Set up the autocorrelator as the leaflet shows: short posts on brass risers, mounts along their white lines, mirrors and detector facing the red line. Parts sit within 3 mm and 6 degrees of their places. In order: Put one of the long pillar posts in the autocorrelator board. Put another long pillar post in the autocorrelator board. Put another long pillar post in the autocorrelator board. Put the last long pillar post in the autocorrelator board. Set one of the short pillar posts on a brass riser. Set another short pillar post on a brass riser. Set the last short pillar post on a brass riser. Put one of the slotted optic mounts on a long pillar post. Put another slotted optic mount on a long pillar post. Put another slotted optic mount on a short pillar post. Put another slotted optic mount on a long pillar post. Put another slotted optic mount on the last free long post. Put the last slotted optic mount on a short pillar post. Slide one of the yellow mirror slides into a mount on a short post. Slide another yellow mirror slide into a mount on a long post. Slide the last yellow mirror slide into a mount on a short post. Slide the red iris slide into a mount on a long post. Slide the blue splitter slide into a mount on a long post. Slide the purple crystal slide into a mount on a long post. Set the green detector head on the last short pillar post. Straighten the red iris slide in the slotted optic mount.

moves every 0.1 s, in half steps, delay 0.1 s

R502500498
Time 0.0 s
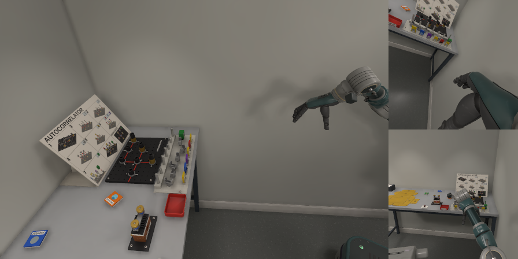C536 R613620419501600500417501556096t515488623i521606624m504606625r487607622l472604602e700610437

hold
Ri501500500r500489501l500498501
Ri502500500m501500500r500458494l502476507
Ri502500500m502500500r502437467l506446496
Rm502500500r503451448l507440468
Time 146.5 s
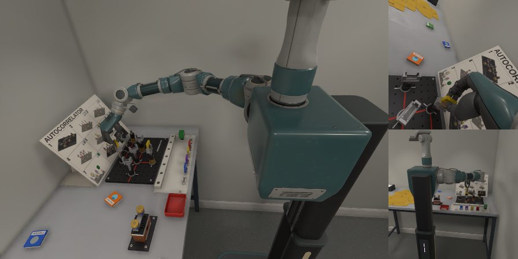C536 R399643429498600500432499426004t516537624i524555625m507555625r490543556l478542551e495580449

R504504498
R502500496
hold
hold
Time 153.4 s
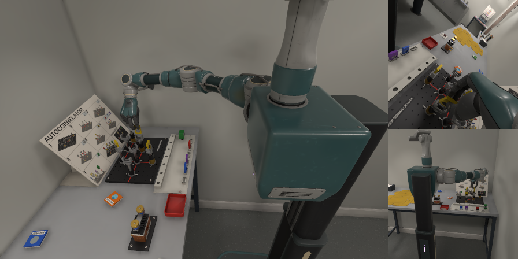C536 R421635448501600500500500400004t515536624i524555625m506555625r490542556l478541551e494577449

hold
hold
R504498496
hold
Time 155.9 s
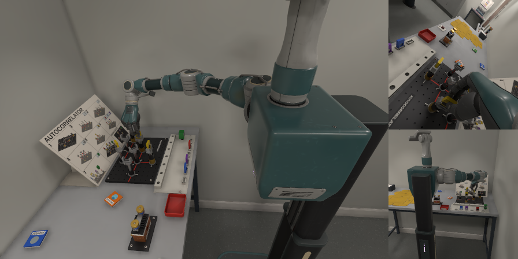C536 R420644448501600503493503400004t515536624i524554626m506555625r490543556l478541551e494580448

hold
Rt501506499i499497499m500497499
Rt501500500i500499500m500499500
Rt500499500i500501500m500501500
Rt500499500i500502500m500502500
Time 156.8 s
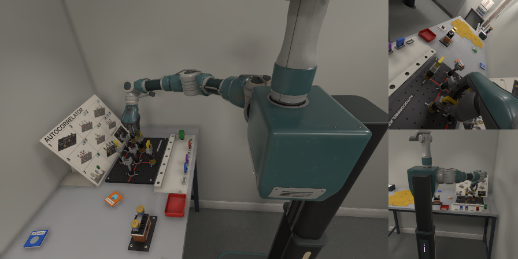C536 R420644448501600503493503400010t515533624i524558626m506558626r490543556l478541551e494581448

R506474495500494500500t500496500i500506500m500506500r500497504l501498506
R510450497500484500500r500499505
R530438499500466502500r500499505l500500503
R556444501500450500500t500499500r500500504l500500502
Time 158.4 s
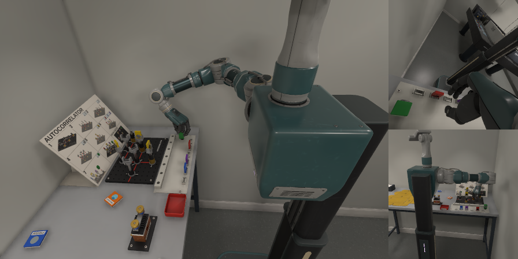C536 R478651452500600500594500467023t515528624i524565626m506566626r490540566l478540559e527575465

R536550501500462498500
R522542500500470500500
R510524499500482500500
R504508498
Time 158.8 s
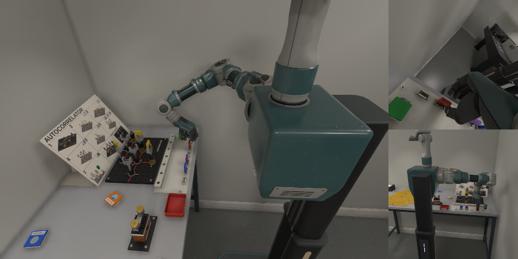C536 R484661453501600499600499492023t515528624i524565626m506566626r490540566l478540559e529577466

hold
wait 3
R500498500
hold
hold
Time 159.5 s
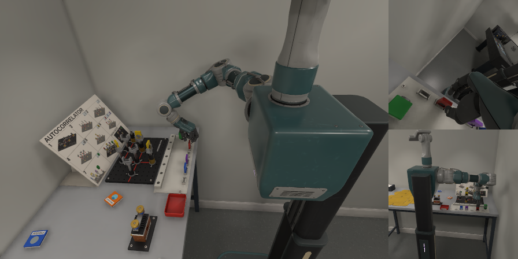C536 R484661453501600499600499492023t515528624i524565626m506566626r490540566l478540559e529578466

hold
R502510496
R504522496t500503500i500496500m500497500
R504526498502500500500t500505500i500493500m500495500
R502522498t500505500m500495500
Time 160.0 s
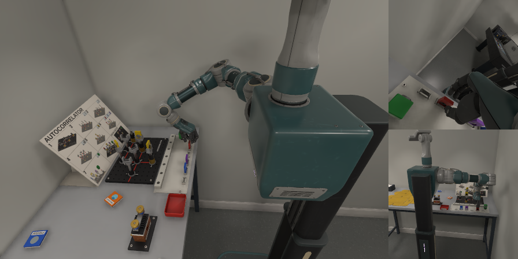C536 R484662453501600499600499492022t515528624i524565626m506565626r490540566l478540559e528578465

Rt500505500i500493500m500494500
Rt500505500i500493500m500494500
R502498498t500505500i500493500m500494500
Rt500501500i500497499m500494500
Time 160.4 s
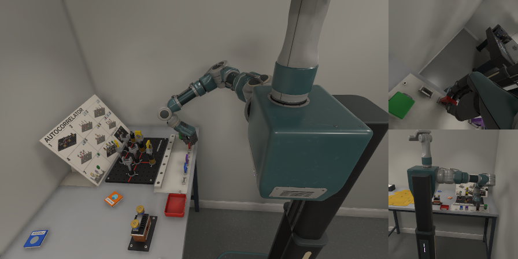C536 R484666453501600500600499492007t515535625i524556626m506557626r490540566l478540559e527580465

Rt500503499i499495498m500499499
Rt501508497i499494497m500498498r500500499
Rt501515495i499495498m500498498r500500497l501500498
R502496498t502517495i499495498m500496498
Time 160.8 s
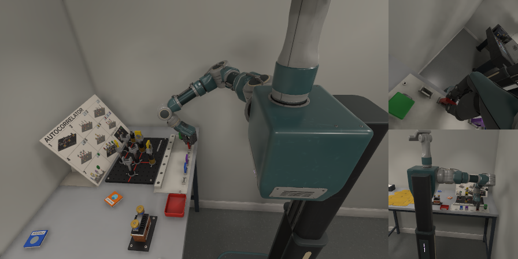C536 R485666453501600500600499492005t515533625i524552626m506554625r490540566l478540559e527580465

R500476498500504500500t501516495r500500497l501501497
R495452494500512500500t501514496r500500497
R485432485500524500500l500500498
R472424477500534500500r500500497l500500498
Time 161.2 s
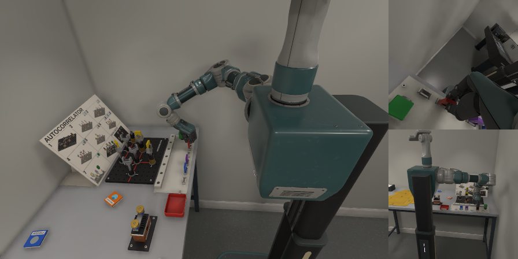C536 R484662453501600500599499488003t514534625i524551626m507554625r490540562l479540556e529578465

R455422466500542500500
R442426457500544500500t504514495i499497498m499495497r500501497l500501498e467486493
R433434452500544500500
R431440448500542500500r500501498l500501498
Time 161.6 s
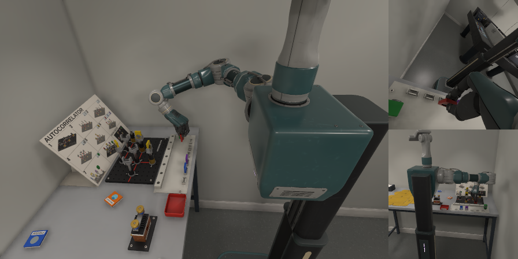C536 R475646447501600500592499461003t513534625i524551626m506554625r490540559l478541554e525576465

R429446446500542500500
R425450445500542502500
R422456443500542502500t504514496r500501499l500500499
R422460443500542502500
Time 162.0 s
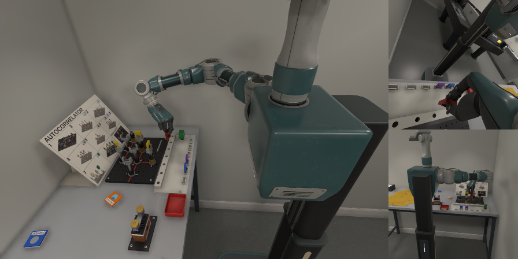C536 R459635436501600500576499435003t514534624i524551626m506554624r490541557l478542552e515575462

R420466441500544502500e449492475
R420470441500544502500r499501499
R418476439500546500500
R418484439498548502500
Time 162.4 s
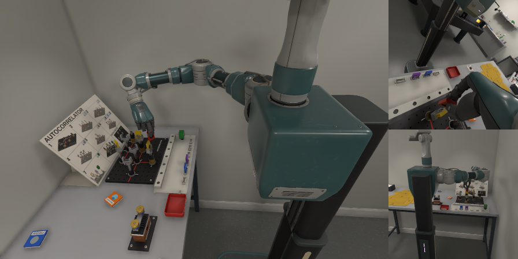C536 R444628426501600500556500417003t514534624i524551626m506554624r490542556l478542551e504573456

R418496439500550502500
R423508445500552502500
R437528454500550502500e476510480
R455542466500546502500e487512489
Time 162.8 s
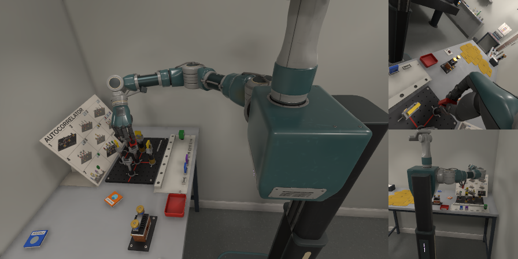C536 R424627412501600500519500402003t514534624i524551626m506554624r489542556l478542551e495574450

R476548480500534502500
R491544491500522502500t505515496m500495498r500501500
R502528498
hold
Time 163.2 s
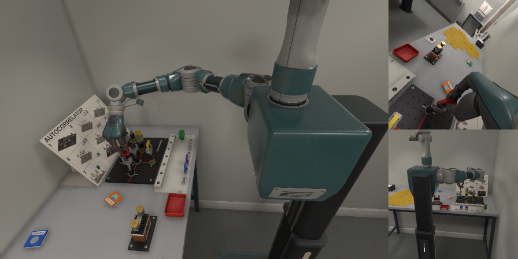C536 R417635407501600500493500400003t514534625i524551626m506554624r489543556l478542551e494577448

hold
hold
R502498496502502500500
R500498496502508500500
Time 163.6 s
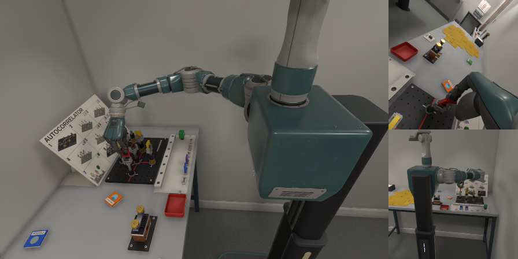C536 R417637408500600500492500400003t514534625i524551626m506554625r490543556l478542551e494578449

R499498494502512502500
R502500496504514502500
R501500494504512500500
R499498494504512500500
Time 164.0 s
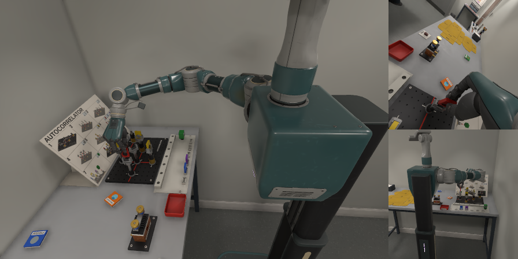C536 R417637407500600502484502401003t514534625i524551626m506554625r490543556l478542551e496577450

R499498494502510500500
R502500496
R504504498
R502508498
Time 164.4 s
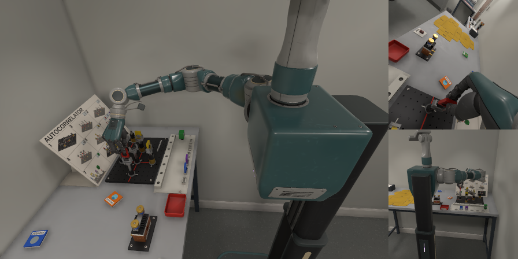C536 R417637407501600503478503402003t514534625i524551626m506554625r490543556l478542551e496577450

R502508498
R502508498
R502508498
R502508498t506515496m499494497
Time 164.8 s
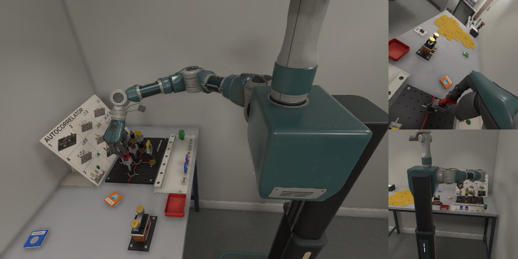C536 R417639407501600503479503402003t514534625i524551626m506554625r490543556l478542551e496578450

R502508498
R504508496
R504508496
R502508498
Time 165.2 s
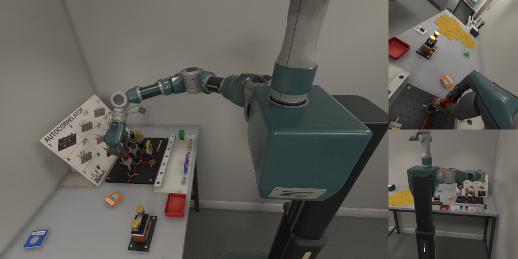C536 R417641407501600503478503402003t516534625i524552626m506554625r490543556l478542551e496579450

R502508498
R502508498
R502506498
Rt503515495
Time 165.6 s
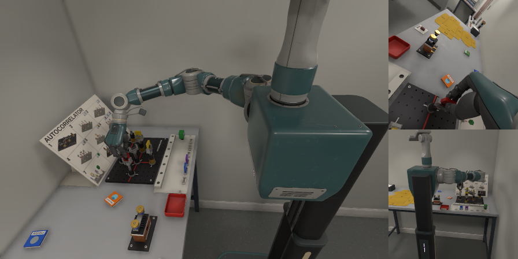C536 R417643407501600503479503402003t516534625i524552626m506554624r490543556l478542551e496580450

hold
hold
hold
R502498498500494500500
R502498496500488500500t503511496i499498499m500496498
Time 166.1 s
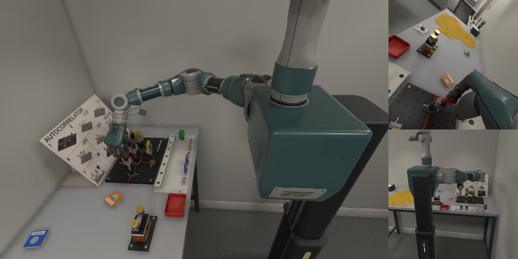C536 R417643407501600503479503402003t515534625i524552626m506554624r490543556l478542551e496580449

R502498496500490500500t501504499i500499500m500499499
R502498498t500499500i500501500m500501500
Rt500499500i500501500m500501500
Rt500499500i500502500m500502500
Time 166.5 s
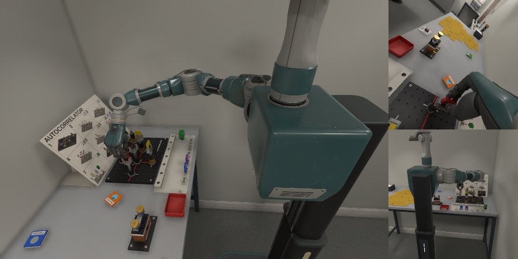C536 R416643407501600503484503401005t515533625i524553626m506554624r490543556l478542551e494580448

Rt501499500i501507502m500503500
Rt501496499i501510500m500506500r500499501l500499501
Rt500495499i500515499m500507500r500500503l500500503
R504494498500502500500t500502500i499505499m500501501r500499504l500499504
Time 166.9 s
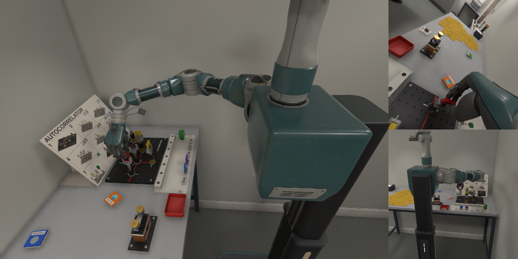C536 R416643407501600503484503401012t516530625i524556627m506558624r490543556l478541551e494580448

R506476497500508500500t500498500i500505500m501504501l502497504e505482508
R512456499500518502500t499500500i500502500r501497504l501498504
R536450501500536502500t500499500m500504500r500498504l501499504
R565458504500552500500m500502500
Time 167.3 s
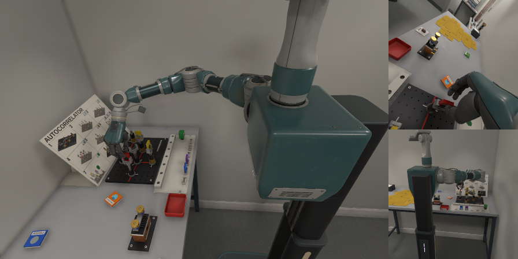C536 R417639407501600503478503402021t515528625i524564626m506563625r490541561l479539556e497577451

R589476506500560500500r500500502
R603492504498560500500r500500502
R607506502498558500500r500500502
R605516502498556500500
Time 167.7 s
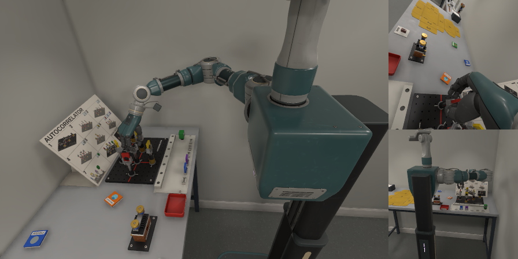C536 R434634408501600503442503419022t515528625i524565626m506565625r490540565l479539559e518572463

R602526500498554500500
R603532502498552500500
R601538503498552500500
R597544503500552500500
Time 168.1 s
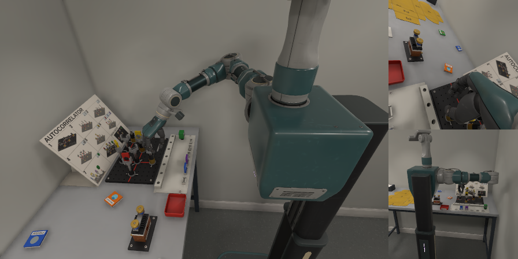C536 R455638409501600502415502447022t515528625i524565626m506565625r490540566l479539559e540571468

R589552504500550500500
R581556503500550500500
R564558502500546500500
R548558502500540502500
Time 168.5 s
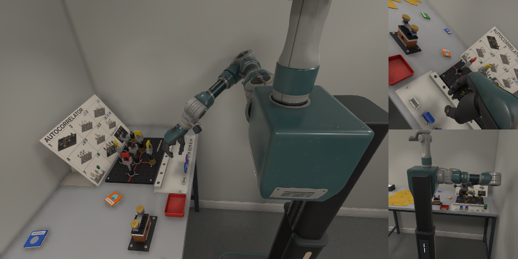C536 R472647410501600501403502477022t515528625i524565626m506565625r490540566l479539559e554570468

R528552499500532502500
R514542497500526502500
R504524498
R502510498500504500500
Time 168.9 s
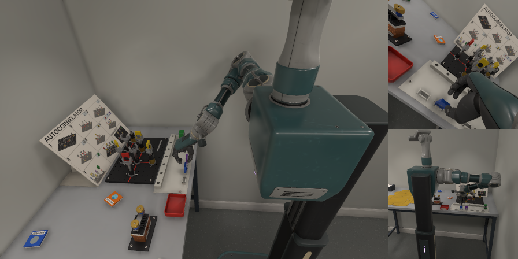C536 R481659411500600500400500506022t515528625i524565626m506565625r490540566l479539559e550572468

hold
R502498498
R502500498
R502510498
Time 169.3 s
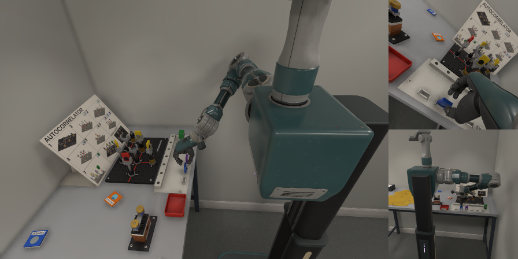C536 R481661411501600500400501508022t515528625i524565626m506565625r490540566l479539559e549573468

R502522498t500504500i500496500m500497500
R502526498t500506500i500494500m500495500
R502522498t500506500i500493500m500495500
R502512498t500506500i500493500m500495500
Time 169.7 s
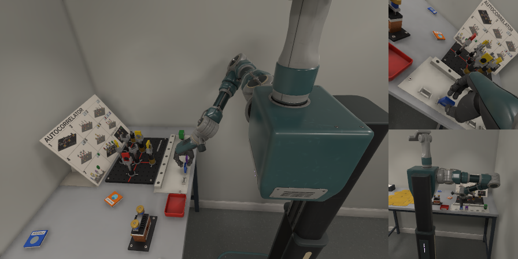C536 R481664411501600500400501508016t515532625i524562626m506563626r490540566l479539559e547574468

Rt500505500i500493500m500495500
Rt500505500i500493500m500494500
Rt500501500i500498499m500494500
Rt500505498i499495498m500499499
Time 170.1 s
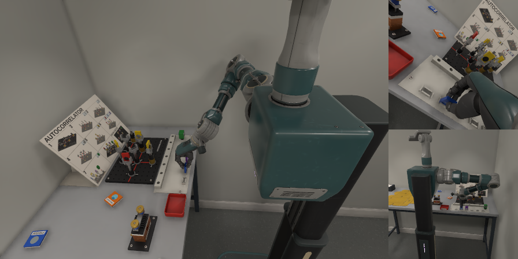C536 R481666411501600500400501507005t515536625i524556627m506557626r490540566l479539559e546575468

Rt500510496i498494497m500498498r500500499l500501499
Rt501516495i499494498m500498498r500500497l501500497
R502496498500502500500t502517495m499496498l501500497
R500474498500504500500i499494497r500500497l501501497
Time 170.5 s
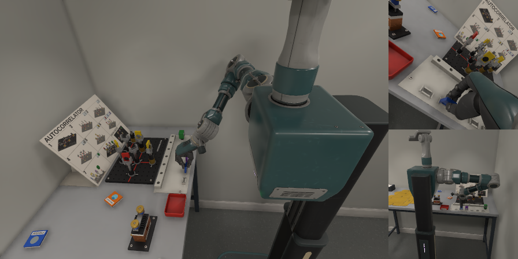C536 R481666411500600500400500508004t515535625i524553626m507555625r490540565l479539559e546575468

R496448500500506500500t501515495i498494497r500500497l501501498
R482424504500514500500r500500497l500500498
R465414507500520500500t503515495i499496498r500500497l500500498
R443412511500524500500
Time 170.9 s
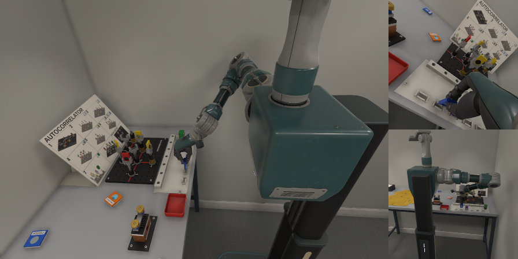C536 R480657411501600500401501513003t513535625i524552626m506556625r490540561l479540555e549572468

R429416515502526500500t504515495i499496498r500501497l500501498
R419424518502528500500
R413432520500526500500e435490496
R408440523500526500500i499496498m500495497r500501499l500501499e429484495
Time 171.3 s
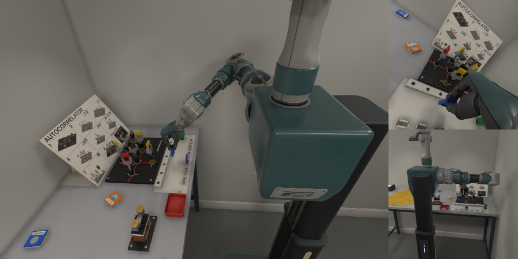C536 R468641414501600500404501529003t514535625i524552626m506556625r490540558l479540553e543572468

R404444523500528500500
R402456523500530500500
R398464526500530500500t504515495i499496498m500495498r499501499
R396480526502532500500
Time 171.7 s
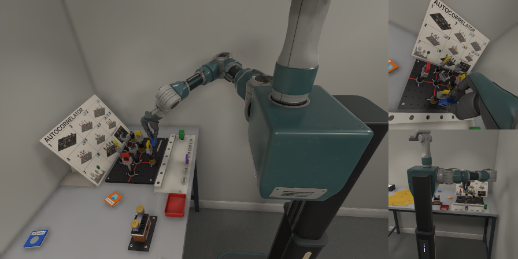C536 R445629420501600500413501550003t514535625i524552626m506556625r490541557l478542551e526570465

R398494524502534502500e412496466
R415518520502532502500
R437538516502528502500
R467552509502520502500
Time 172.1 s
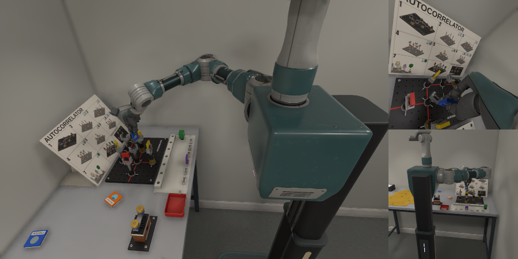C536 R424627426502600500427501569003t514536625i524552626m506556625r490542556l478542551e508569459

R488548503500512502500t505515495i499496498r500501499
R500530500500506502500
hold
hold
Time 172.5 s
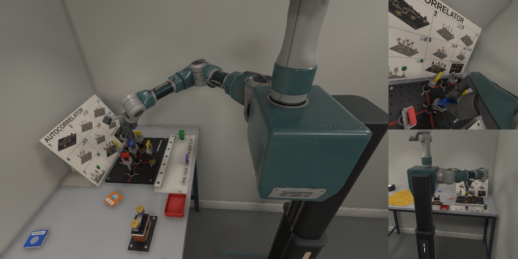C536 R419637427501600500435501576003t514535625i524552626m506556625r490543556l478542551e503573455

hold
R502498498500504500500
R500498500500510498500
R500498500500514498500
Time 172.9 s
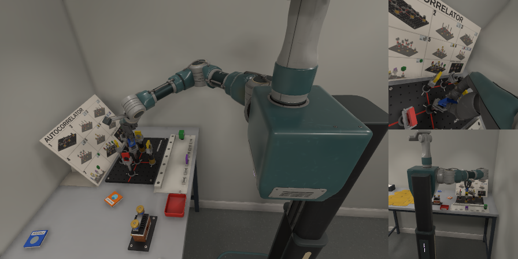C536 R419637427501600500436501577003t514535625i524552626m506556625r490543556l478542551e503573455

R500500500502514498500
R502500500502514498500
R500500500500516498500
R500500500500514498500t506516495m499494497
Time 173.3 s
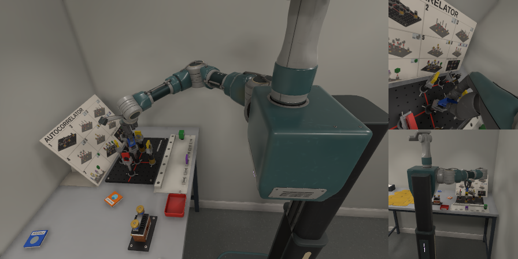C536 R419637428503600500445501584003t514535625i524552626m506556625r490543556l478542551e500574453

hold
R502502498
R504506498
R504508498
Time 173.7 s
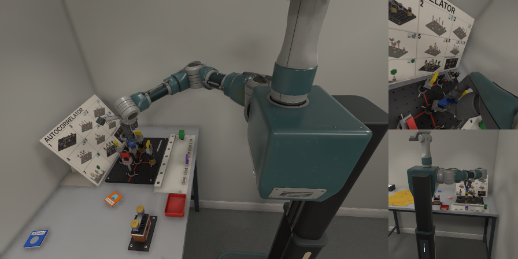C536 R418638428504600500449502586003t515535625i524552626m506555625r490543556l478542551e499574452

R502508498
R502508498
R502508498
R502508498
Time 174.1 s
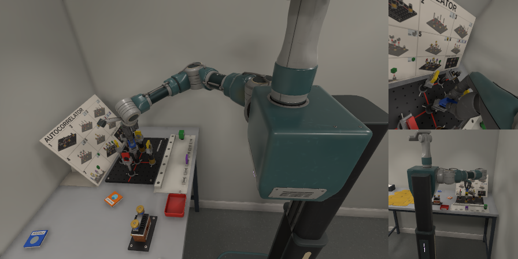C536 R419640428504600500449502586003t515535625i524552626m506555625r490543556l478542551e499575452

R502508498
R502508498e500498500
R502508498e500498500
R502508498e498502498
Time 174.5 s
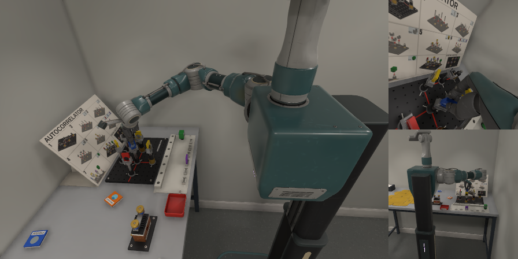C536 R419642428504600500449502586003t515535625i524552626m506555625r490543556l478542551e498575452

R502508498e498504498
R502506498
hold
hold
